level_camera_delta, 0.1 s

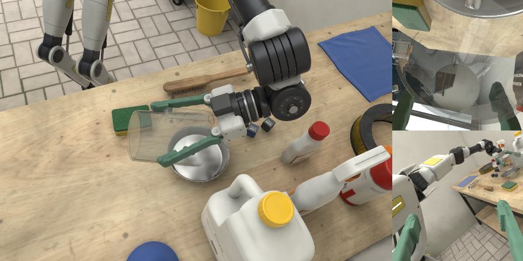R -674 344 614, 100 7 5, 2 38 -93, 124. L -18 504 275, -91 39 -16, 17 0 -98, 108. Camera 655, 9 87 49, 99 -10 0

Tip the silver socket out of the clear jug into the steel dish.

R500500500 L502498500500500503490
